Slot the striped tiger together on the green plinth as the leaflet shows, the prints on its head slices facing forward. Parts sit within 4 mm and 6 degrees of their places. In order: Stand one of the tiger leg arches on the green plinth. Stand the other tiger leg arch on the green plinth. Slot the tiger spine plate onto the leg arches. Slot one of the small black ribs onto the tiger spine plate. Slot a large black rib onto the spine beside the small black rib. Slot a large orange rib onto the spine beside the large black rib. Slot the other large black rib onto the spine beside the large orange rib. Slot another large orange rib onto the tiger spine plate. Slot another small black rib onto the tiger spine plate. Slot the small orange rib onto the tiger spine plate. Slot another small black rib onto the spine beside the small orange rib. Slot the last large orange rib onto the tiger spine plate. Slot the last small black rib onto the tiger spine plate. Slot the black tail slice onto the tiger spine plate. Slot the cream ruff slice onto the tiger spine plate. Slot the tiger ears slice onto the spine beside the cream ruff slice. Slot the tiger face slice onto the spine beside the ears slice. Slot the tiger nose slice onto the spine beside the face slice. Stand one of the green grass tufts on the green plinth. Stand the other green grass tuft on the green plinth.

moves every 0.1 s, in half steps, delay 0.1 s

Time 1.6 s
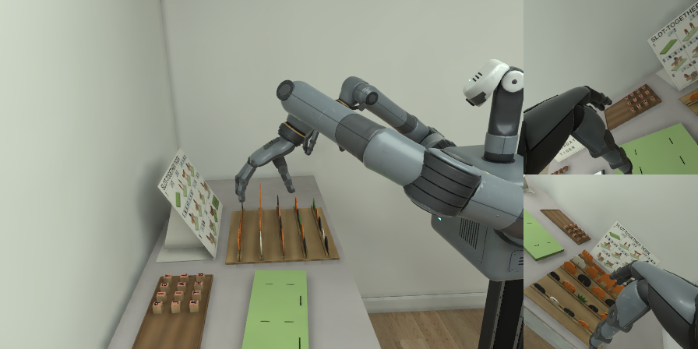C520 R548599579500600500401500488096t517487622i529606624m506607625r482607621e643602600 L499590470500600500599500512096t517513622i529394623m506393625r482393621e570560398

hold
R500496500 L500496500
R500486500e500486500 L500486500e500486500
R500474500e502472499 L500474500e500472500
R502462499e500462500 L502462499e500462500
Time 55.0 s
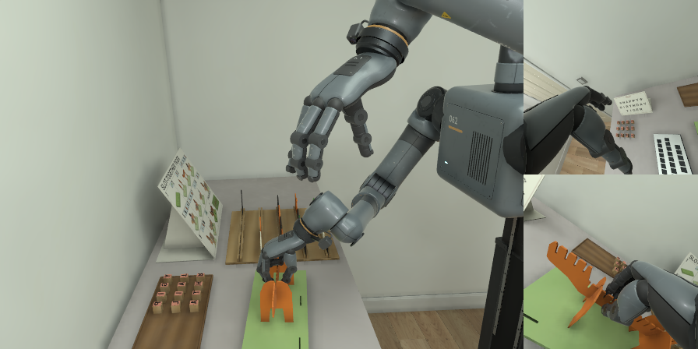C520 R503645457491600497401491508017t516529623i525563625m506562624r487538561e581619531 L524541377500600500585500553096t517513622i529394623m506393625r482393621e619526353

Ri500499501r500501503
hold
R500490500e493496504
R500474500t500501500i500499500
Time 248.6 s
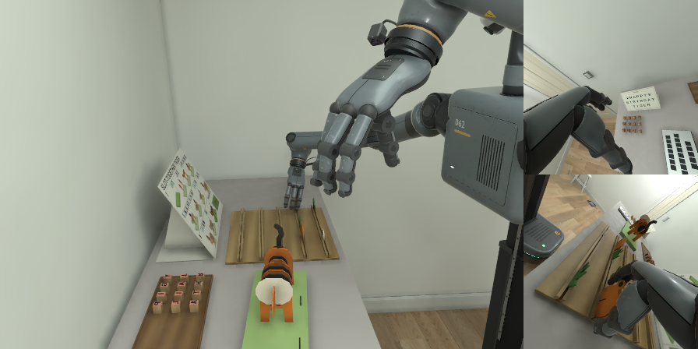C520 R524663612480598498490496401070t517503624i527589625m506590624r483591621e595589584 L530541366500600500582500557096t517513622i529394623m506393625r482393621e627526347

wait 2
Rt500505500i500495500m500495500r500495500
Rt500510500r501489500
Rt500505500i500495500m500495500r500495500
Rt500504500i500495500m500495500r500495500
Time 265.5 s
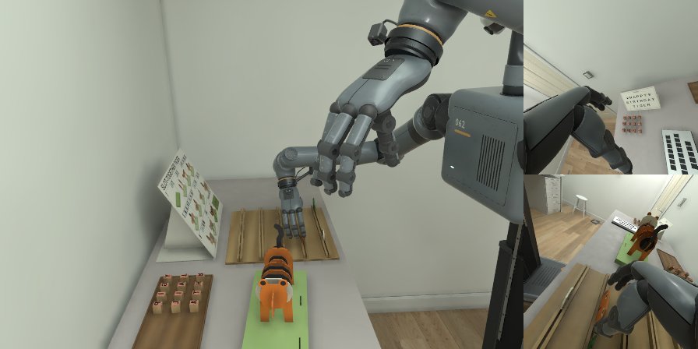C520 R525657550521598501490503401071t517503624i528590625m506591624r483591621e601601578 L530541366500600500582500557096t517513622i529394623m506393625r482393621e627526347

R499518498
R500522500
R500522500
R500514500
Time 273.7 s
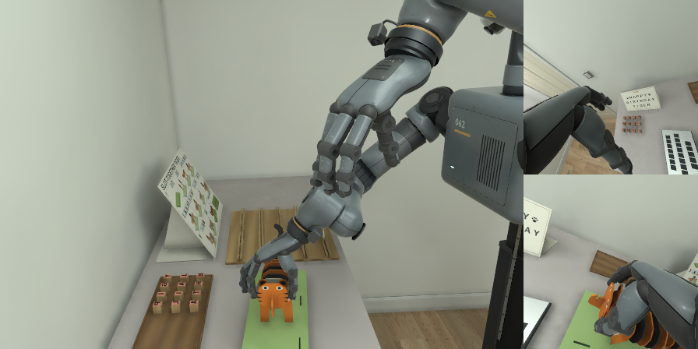C520 R501635432499598480402503520078t517505624i527587625m506613623r482607620e562603520 L530541366500600500582500557096t517513622i529394623m506393625r482393621e627526347

R501514502
R500506500
hold
R500500500
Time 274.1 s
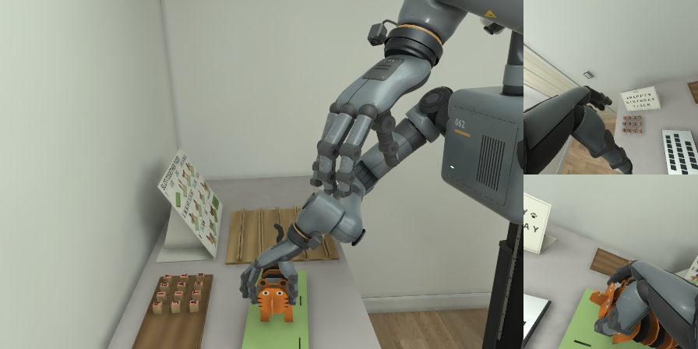C520 R501638433499598480402503521078t517505624i527587625m506613623r482607620e563604520 L530541366500600500582500557096t517513622i529394623m506393625r482393621e627526347

hold
hold
hold
Rm500503500r500504499
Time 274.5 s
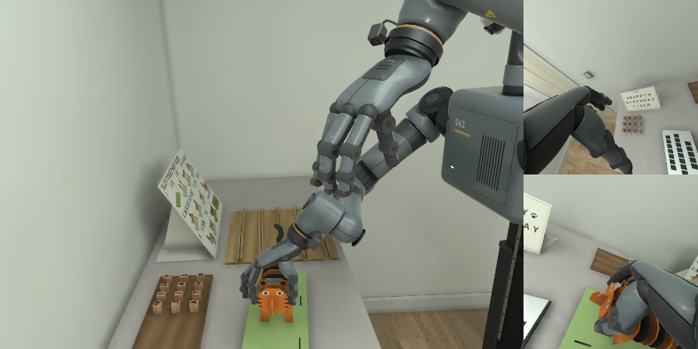C520 R501638432499598480402503521078t517505624i527587625m506613623r482607620e563604520 L530541366500600500582500557096t517513622i529394623m506393625r482393621e627526347

Rt500501500i500499500m500501500r500502500
Rt500499500i500501500m500499500r500499500
Rr500499500
Rt500498500i500502500r500501500
Rt500497500i500503500r500503500
Rt500496500i500504500
Rt500488500i501513500m500498501r500499501
Rt500486499i501514500m500496501r500497501
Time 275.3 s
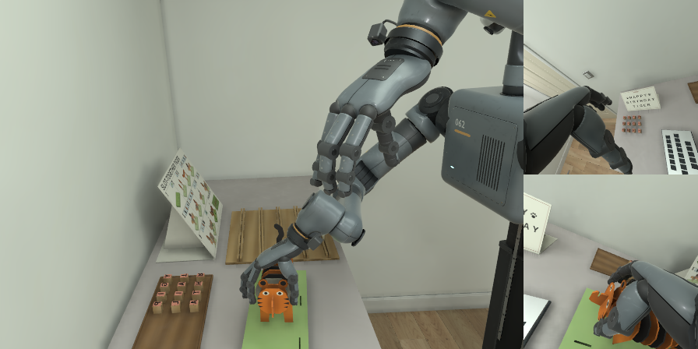C520 R501638433499598480402503521085t517501624i528592625m506613623r482611619e563604520 L530541366500600500582500557096t517513622i529394623m506393625r482393621e627526347

Rm500496501r500497501
Rm500497501r500498501
Rt500499500
Rm500499500
Rm500499500
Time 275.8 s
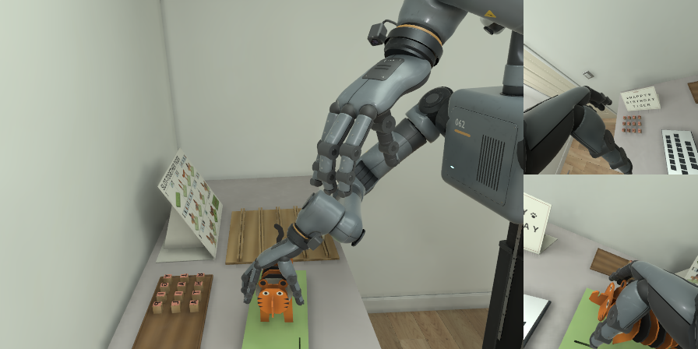C520 R501638433499598480402503521096t516488622i529603625m506608625r482607621e563604520 L530541366500600500582500557096t517513622i529394623m506393625r482393621e627526347

hold
Rr500499500
Rr500498500
R500490500
R500476500m500499500r500499500
R500452500m500498500
R500426500e481476499
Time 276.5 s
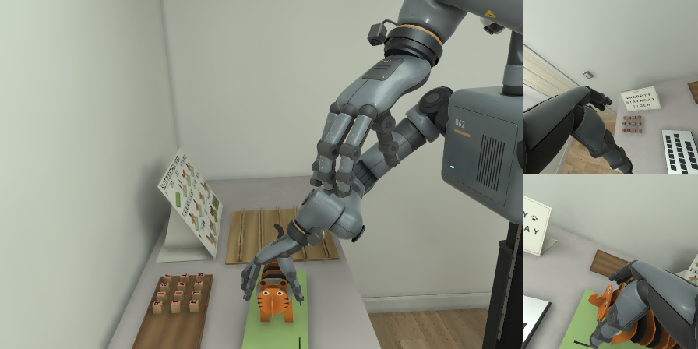C520 R501635432499598480402503520096t517489622i529603625m506607625r482605621e562604520 L530541366500600500582500557096t517513622i529394623m506393625r482393621e627526347

R499412511500496500500e477470508
R497414528500492500500
R494430555502486501500
R492450583502478501500
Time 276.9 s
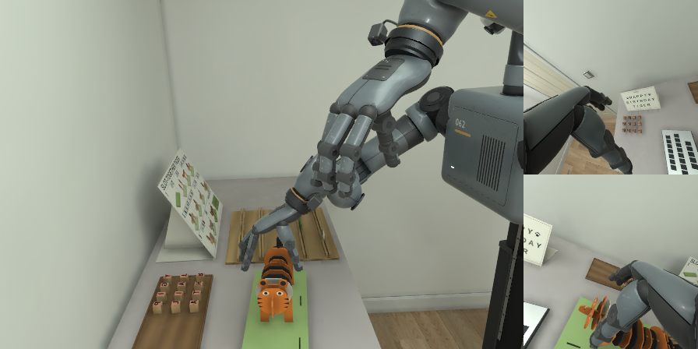C520 R501617436499598480401502516096t517489622i529603625m506605625r482605621e558599522 L530541366500600500582500557096t517513622i529394623m506393625r482393621e627526347

R488470601502472501500
R487484605503468503500
R490496606505466503500e531490606
R491500604505466503500e537486604
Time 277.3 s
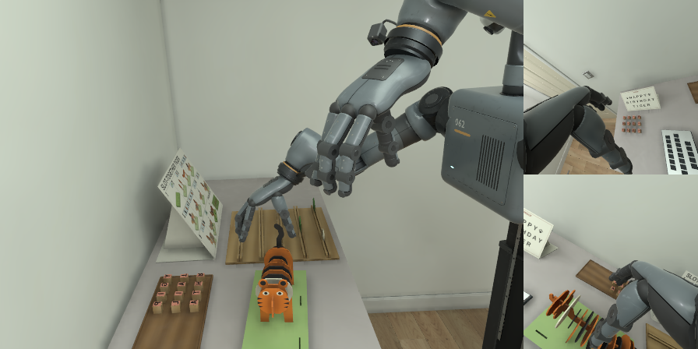C520 R498611458501598483400500495096t517489622i529603625m506605625r482605621e561598541 L530541366500600500582500557096t517513622i529394623m506393625r482393621e627526347

R493502604503466503500e545484597
R496506605503466503500
R504508607503466503500
R511508607505466503500
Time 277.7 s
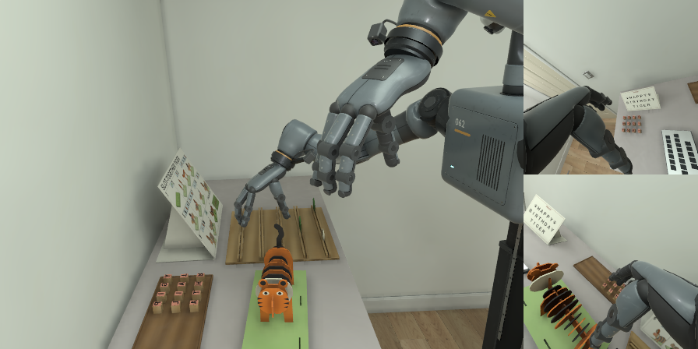C520 R497612481502599486405498469096t517489622i529603625m506605625r482605621e570594562 L530541366500600500582500557096t517513622i529394623m506393625r482393621e627526347

R520508602505466503500
R528510600502466501500
R537510598502466501500
R544510594505466503500
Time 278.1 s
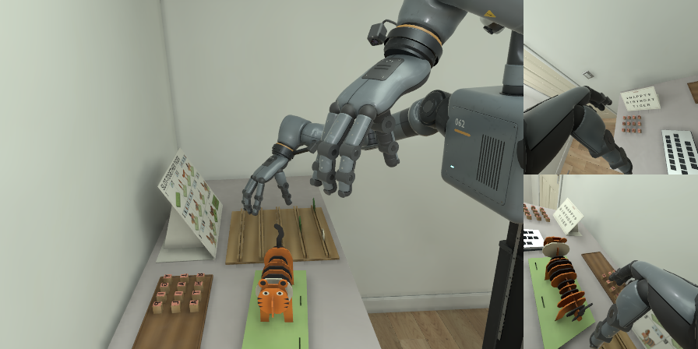C520 R502614504504599489416497446096t517489622i529603625m506605625r482605621e585588579 L530541366500600500582500557096t517513622i529394623m506393625r482393621e627526347

R552512590505466503500
R559514585504466501500e576476535
R566516581504466501500e578488526
R569518577504466501500e576496519
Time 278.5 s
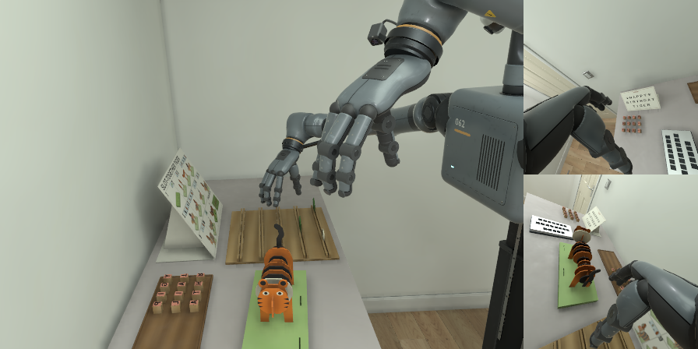C520 R513617523503600492433496426096t517489622i529603625m506605625r482605621e602581589 L530541366500600500582500557096t517513622i529394623m506393625r482393621e627526347

R571522576504466501500e574504511
R571530576504466501500
R567542571504466501500
R564554565504466501500
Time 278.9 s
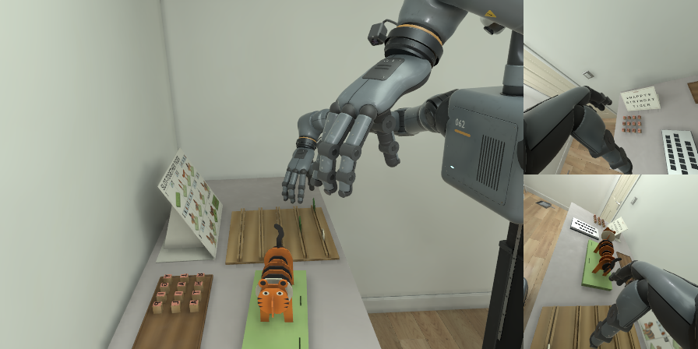C520 R528622540502600495454497411096t517489622i529603625m506605625r482605621e618581592 L530541366500600500582500557096t517513622i529394623m506393625r482393621e627526347

R558570559504466501500
R549582549504466501500
R535592538504472501500
R521596525504478501500
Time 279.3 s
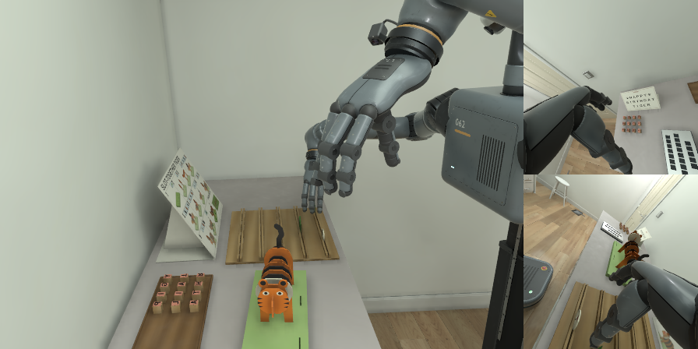C520 R540638552500600498477498403096t517489622i529603625m506605625r482605621e628585591 L530541366500600500582500557096t517513622i529394623m506393625r482393621e627526347

R512582513502486499500
R505558505502494499500
R502534501
hold
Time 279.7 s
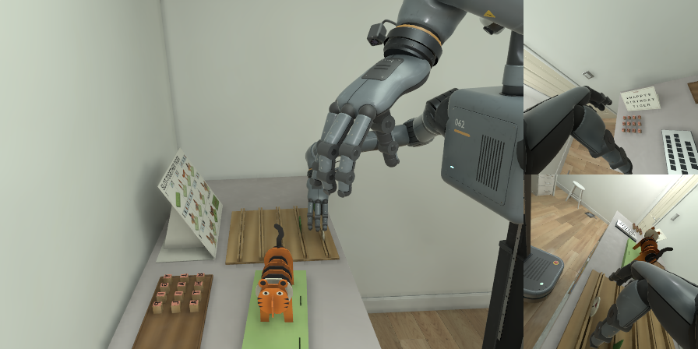C520 R542653554501600500486500401096t517489622i529603625m506605625r482605621e628590589 L530541366500600500582500557096t517513622i529394623m506393625r482393621e627526347

hold
hold
hold
R500502500t500503501i500498500m500497500r500497500
R500504500t500508501i499492500m500491500r501491500
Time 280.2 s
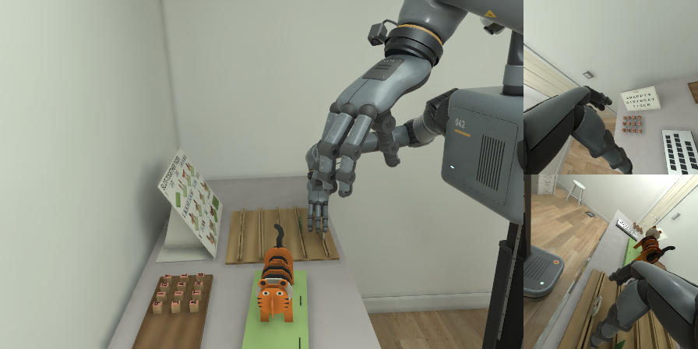C520 R542654554500600500486500401096t517489622i529602625m506605625r482605621e628590588 L530541366500600500582500557096t517513622i529394623m506393625r482393621e627526347

R499504498t500511501i499490500m500488500r501488500
R499504498t500513500i499492499m500488500r501488500
Rt500511500i499492499m500488500r501488500
R500504500t500511500i499490500m500488500r501488500
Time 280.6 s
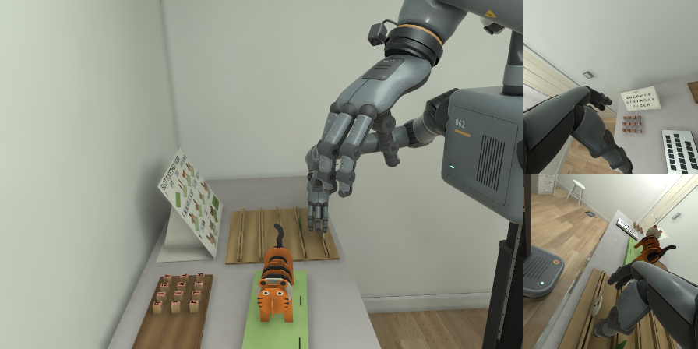C520 R542655554500600500486500401072t517503624i528590625m506591625r483591621e628590588 L530541366500600500582500557096t517513622i529394623m506393625r482393621e627526347

R502504499498500501500t500506500i499489500m500489500r501489500
R502504499t500505500i500496500m500495500r500495500
R500504500t500503500i500496500m500496500r500497500
R499506498t500503500m500498500
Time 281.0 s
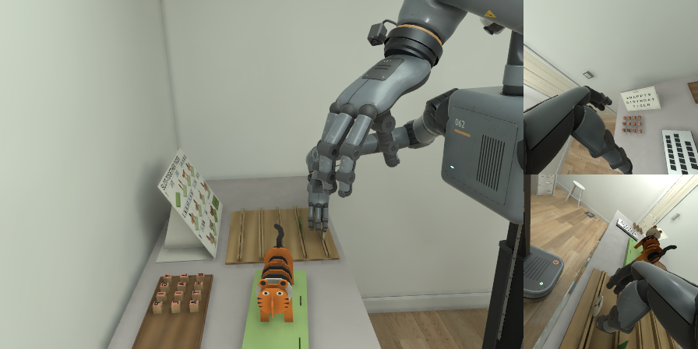C520 R542656554500600499486499401053t517511624i527580625m506580625r484580621e628591588 L530541366500600500582500557096t517513622i529394623m506393625r482393621e627526347

R499522498t500504500
R500536500t500505500i500497500m500498500
R500538500t500501500i500500499m500499500
R500530500t500501500m500501500
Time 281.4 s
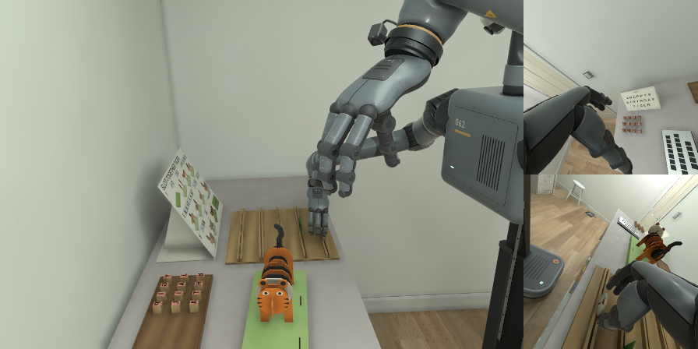C520 R542661554500600499486499401045t517516624i526577625m506578625r485579621e627593587 L530541366500600500582500557096t517513622i529394623m506393625r482393621e627526347

R500518500i500501500m500501500
hold
hold
hold
hold
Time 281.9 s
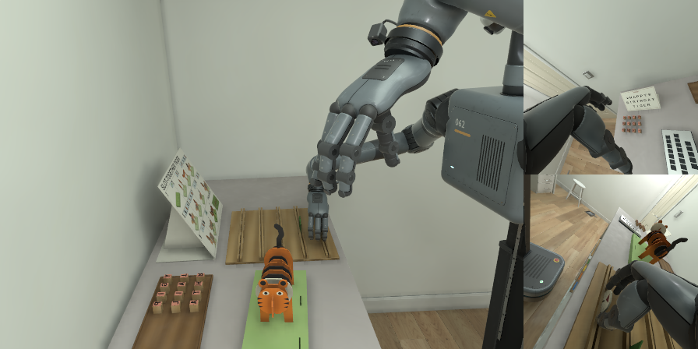C520 R542664553500600499486499401046t517516624i526578625m506578625r485579621e627594586 L530541366500600500582500557096t517513622i529394623m506393625r482393621e627526347

Rt500505500i500495500m500495500r500495500
hold
Rt500505500i500495500m500495500r500495500
Rt500500499i500499500m500500499r501494500
Rt500502500i500498500m500501500
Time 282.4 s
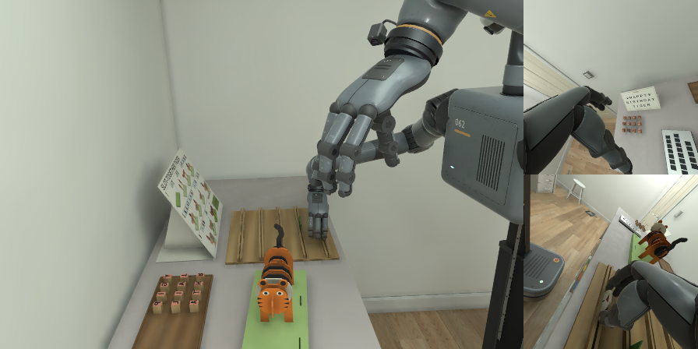C520 R542664554500600499486499401038t517519624i526574625m506573625r485573621e627594586 L530541366500600500582500557096t517513622i529394623m506393625r482393621e627526347

Rm500501500
Rt500503500m500499501r500498500
Ri500497499
Rt501503500m500498500r500498500
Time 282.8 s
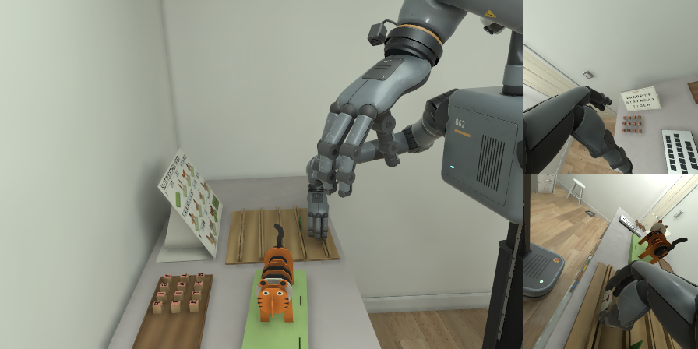C520 R542664554500600499486499401038t517519624i526574625m506574625r485569621e627594586 L530541366500600500582500557096t517513622i529394623m506393625r482393621e627526347

hold
hold
Rt500504499m500502500r500501500
Rr500502501
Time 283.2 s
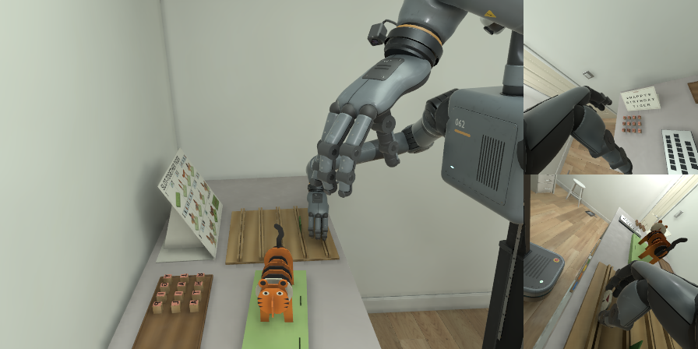C520 R542664554500600499486499401037t517519624i526574624m506572625r486567621e627594586 L530541366500600500582500557096t517513622i529394623m506393625r482393621e627526347

hold
Rt501503500m500502501r500502500
Rt501502500r500502500
Rm500502501
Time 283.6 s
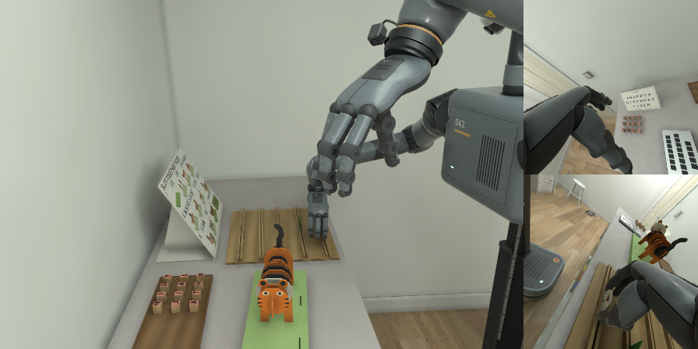C520 R542664554500600499486499401038t517520624i526574624m506575625r485569622e627594586 L530541366500600500582500557096t517513622i529394623m506393625r482393621e627526347

Rm500502501r500502500
Rr500502500
Rm500502500
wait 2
R500486500m500514501r499513501
R500468500e505482509
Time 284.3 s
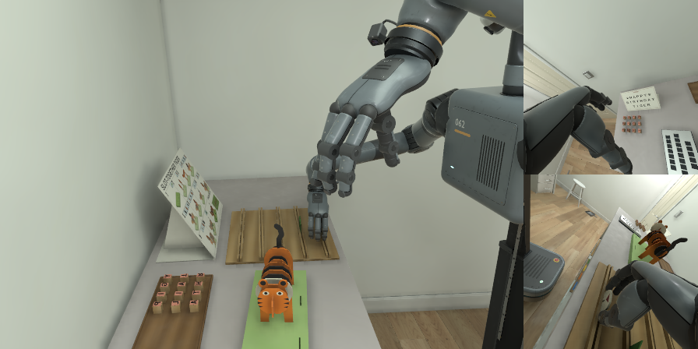C520 R542664554500600499486499401040t517519624i526574624m506578626r485572622e627594586 L530541366500600500582500557096t517513622i529394623m506393625r482393621e627526347

R502442499500502500500m500514501r499514501e508472514
R499418498500504500500m500514500r499514499
R496404495500510500500m500514499r499514499
R493398489500518500500m500514498r499514498
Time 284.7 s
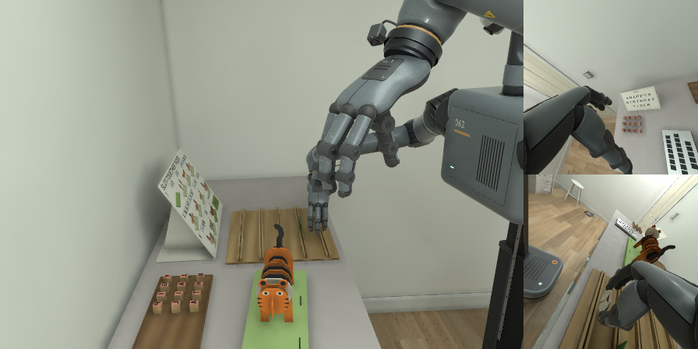C520 R542652553500600499485499401049t517519624i526574624m506596628r484590623e629589589 L530541366500600500582500557096t517513622i529394623m506393625r482393621e627527347

R488396485500526500500
R482398478499530498500
R471404469499532498500
R462412461500532500500e474474511
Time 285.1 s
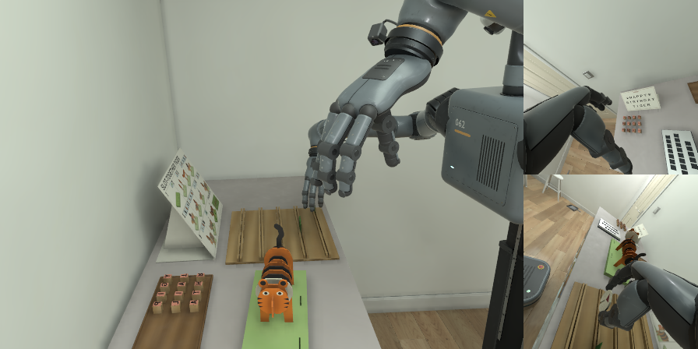C520 R539630550500600500467500406056t517519624i526574624m506610626r482603621e631584591 L530541366500600500582500557096t517513622i529394623m506393625r482393621e627527347

R453422449500532500500
R444436439498530501500
R435454431498532501500
R432470425500532500500
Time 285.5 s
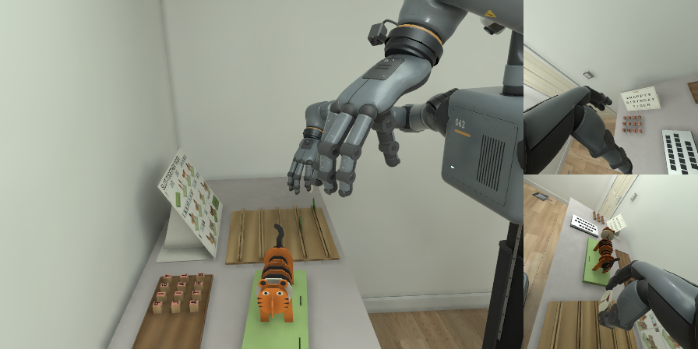C520 R530613540500600500446500416056t517519624i526574624m506610626r482604621e622578593 L530541366500600500582500557096t517513622i529394623m506393625r482393621e627527347

R431486422501532502500
R429494422499532502500
R433500421499532502500e411492479
R437502416499534502500e407536463
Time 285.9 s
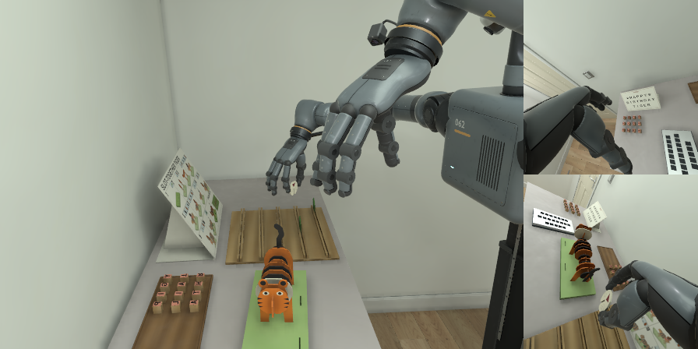C520 R515609523500600501427501431056t517519624i526574624m506610626r482604621e603567593 L530541366500600500582500557096t517513622i529394623m506393625r482393621e627527347

R444502408499532502500
R450502402499532502500
R459502397498532501500
R467502395500532500500
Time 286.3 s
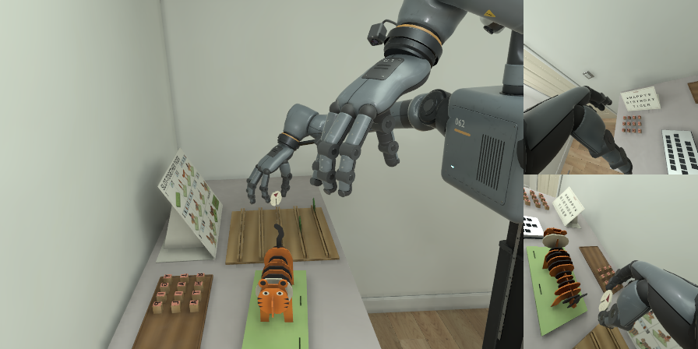C520 R502609504500600500413500451056t517519624i526574624m506610626r482604621e583576583 L530541366500600500582500557096t517513622i529394623m506393625r482393621e627526347

R477502392501532502500
R485500392501530502500
R493502392501530502500
R501502392501532502500
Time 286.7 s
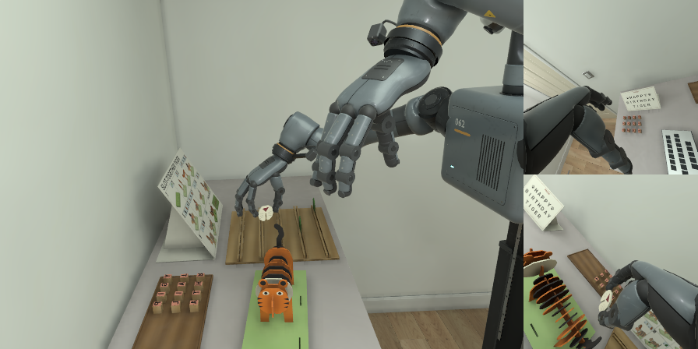C520 R497608481500600500404500473056t517519624i526574624m506610626r482604621e565585563 L530541366500600500582500557096t517513622i529394623m506393625r482393621e627526347

R507502390500532500500
R510502392500532500500
R510506394500532500500e467496389
R511512395501530502500e476492390
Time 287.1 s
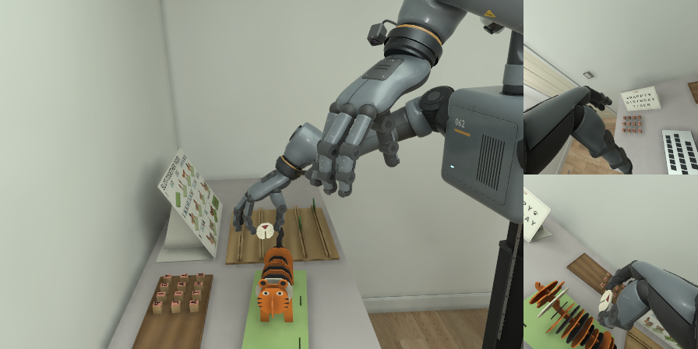C520 R498609457500600501400500498056t517519624i526574624m506610626r482604621e554588539 L530541366500600500582500557096t517513622i529394623m506393625r482393621e627526347

R511522397501528502500e488494387
R511534404498526501500
R508548425498518501500
R505558451500510500500
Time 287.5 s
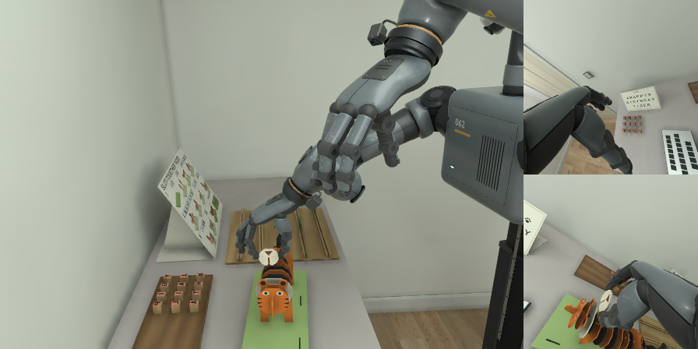C520 R500614435500600501402500519056t517519624i526574624m506610626r482604621e552586515 L530541366500600500582500557096t517513622i529394623m506393625r482393621e627526347

R502550477
R500532494
R501516502498500501500
hold
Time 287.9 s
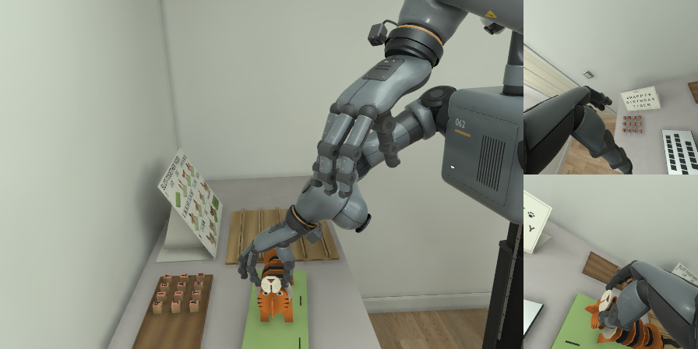C520 R501624428500600502403500524056t517519624i526574624m506610626r482604621e554589507 L530541366500600500582500557096t517513622i529394623m506393625r482393621e627526347

hold
hold
hold
hold
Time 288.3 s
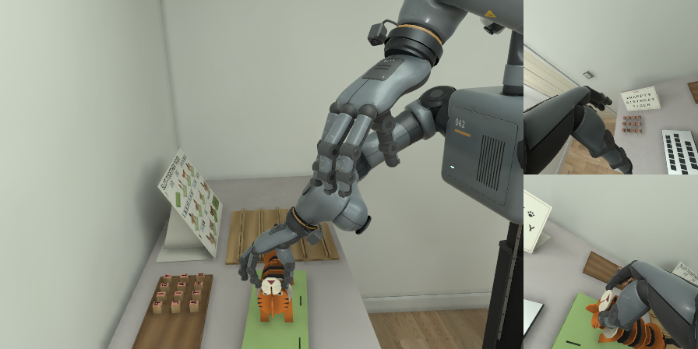C520 R501624428500600501403500524056t517519624i526574624m506610626r482604621e554589508 L530541366500600500582500557096t517513622i529394623m506393625r482393621e627526347

hold
R505496495505500503500e494486493
R509496489507500504500e492480488
R506500492507500502500e493482491
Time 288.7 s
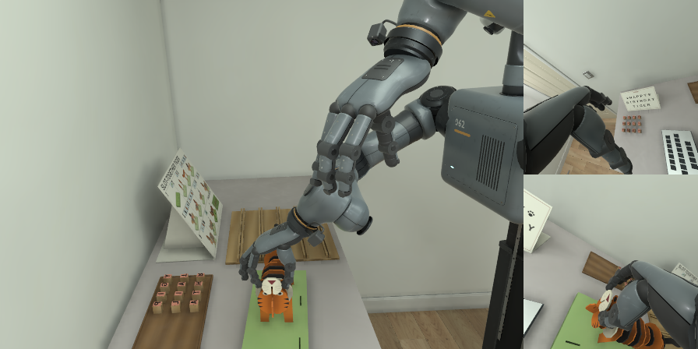C520 R501624427498600503403498524056t517519624i526574624m506610626r482604621e554588507 L530541366500600500582500557096t517513622i529394623m506393625r482393621e627526347

R503506497e496488499
R500510500e499496502
R501516502e501502502
R501520502
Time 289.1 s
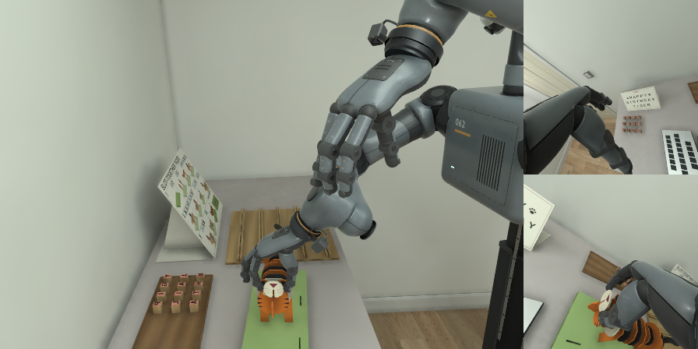C520 R502626426498600505403497524056t517519624i526574624m506610626r482604621e553586506 L530541366500600500582500557096t517513622i529394623m506393625r482393621e627526347

R500520500
R500518500
R500518500
R500520500
